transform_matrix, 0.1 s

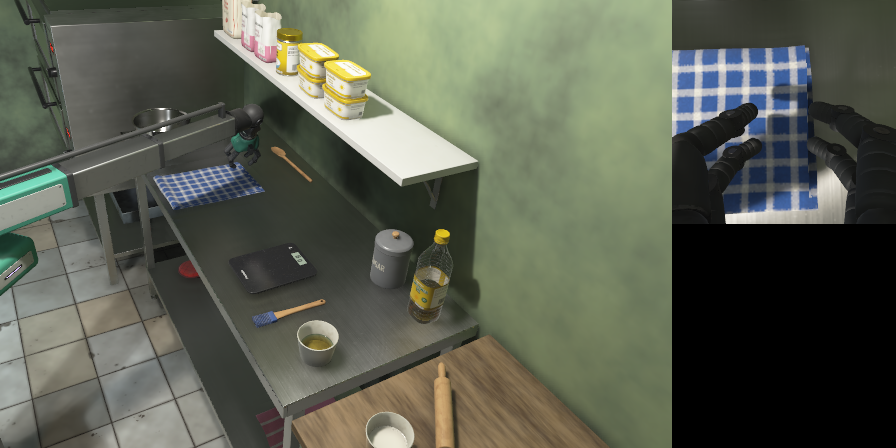R 378 972 79, -31 33 -89, 71 70 1, 44, tips 19 -30 147, 18 30 147, -18 30 147, -18 -30 147. Camera 1059 -688 1039, -15 81 -56, 97 24 9
matrix: -0.633 0.712 -0.306 0.378 0.631 0.703 0.329 0.972 0.449 0.015 -0.893 0.079; gripper: 0.044; thumb: 0.019 -0.030 0.147; index: 0.018 0.030 0.147; middle: -0.018 0.030 0.147; ring: -0.018 -0.030 0.147

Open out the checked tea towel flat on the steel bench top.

matrix: -0.679 0.704 -0.207 0.379 0.673 0.710 0.209 0.974 0.294 0.003 -0.956 0.063
